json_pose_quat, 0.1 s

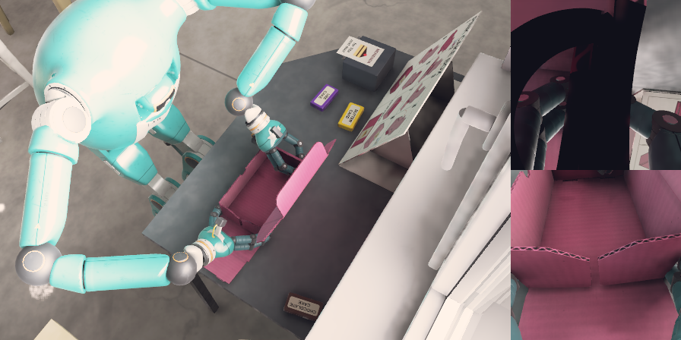R 500 -158 24, 8 86 -50, 100 -9 1, 126, tips 0 -76 144, 12 73 146, -12 72 146. L 547 45 34, 76 -8 -64, 6 100 -5, 4, tips 0 10 143, 12 -11 145, -12 -11 146. Base. Camera 916 -529 1185, -35 38 -86, 84 53 -11
{"right": {"position": [0.500, -0.158, 0.024], "rotation": [0.336, -0.637, -0.585, -0.373], "gripper": 0.126, "thumb": [0.000, -0.076, 0.144], "index": [0.012, 0.073, 0.146], "middle": [-0.012, 0.072, 0.146]}, "left": {"position": [0.547, 0.045, 0.034], "rotation": [0.421, 0.014, 0.906, -0.035], "gripper": 0.004, "thumb": [0.000, 0.010, 0.143], "index": [0.012, -0.011, 0.145], "middle": [-0.012, -0.011, 0.146]}, "base": [0.000, 0.000, 0.000]}

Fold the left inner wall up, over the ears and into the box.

{"right": {"rotation": [0.337, -0.636, -0.586, -0.372], "gripper": 0.116, "thumb": [0.000, -0.058, 0.149], "index": [0.012, 0.064, 0.149], "middle": [-0.012, 0.050, 0.151]}, "left": {"rotation": [0.427, 0.013, 0.904, -0.032], "gripper": 0.000, "thumb": [0.000, -0.005, 0.135], "index": [0.012, -0.003, 0.142], "middle": [-0.012, 0.005, 0.139]}}
